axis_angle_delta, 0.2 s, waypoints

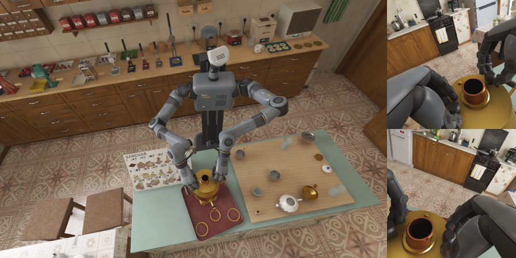R 682 -131 279, -3 33 -94, 99 11 0, 23, tips 17 27 123, 25 68 125, 6 66 124, -14 43 56. L 639 -29 280, 4 -34 -94, -99 -11 0, 24, tips 16 -27 123, 25 -67 125, 6 -67 124, -14 -42 57. Base. Camera 1034 -65 1238, -60 -7 -80, -1 100 -8

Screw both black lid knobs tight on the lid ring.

right position: 0.2 0.0 0.1; rotation: 0.00 0.00 1.00 46.1; gripper: 2.4; thumb: 0.0 -0.1 0.0; index: 0.0 0.0 0.0; middle: 0.0 0.1 0.0; ring: 0.0 -0.1 0.5
left position: 0.1 -0.3 0.0; rotation: -0.01 0.00 1.00 46.2; gripper: 2.5; thumb: 0.1 0.2 0.0; index: 0.0 -0.2 0.0; middle: 0.0 0.0 0.0; ring: 0.0 0.1 0.5
